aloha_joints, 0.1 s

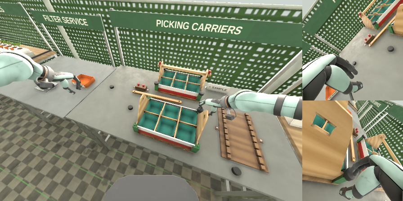R joints 73 87 -91 108 99 -25 0, 479 -306 96, 3 2 -100, 77 64 3, 41, tips 12 12 105, 17 65 104, 4 65 104. L joints 51 92 -39 107 107 -64 30, 501 362 240, 0 -1 -100, -94 34 0, 18, tips 13 -24 105, 18 -55 105, 3 -54 105. Torso joints 255. Base. Head 0 42. Camera 130 2 580, 66 0 -75, 0 -100 0
[0.892, 1.605, -0.688, 1.869, 1.863, -1.117, 0.519, 0.22, 0.013, -0.024, 0.105, 0.018, -0.055, 0.105, 0.003, -0.054, 0.105, 1.272, 1.519, -1.584, 1.892, 1.735, -0.436, 0.007, 0.51, 0.012, 0.012, 0.105, 0.017, 0.065, 0.104, 0.004, 0.065, 0.104, 0.255, 0.000, 0.000, 0.000, -0.001, 0.734]

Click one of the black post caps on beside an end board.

[0.895, 1.607, -0.687, 1.870, 1.866, -1.120, 0.519, 0.22, 0.013, -0.023, 0.105, 0.018, -0.054, 0.105, 0.003, -0.054, 0.105, 1.292, 1.513, -1.585, 1.890, 1.749, -0.487, 0.031, 0.55, 0.013, 0.011, 0.105, 0.018, 0.068, 0.106, 0.003, 0.069, 0.107, 0.255, 0.000, 0.000, 0.000, -0.001, 0.734]
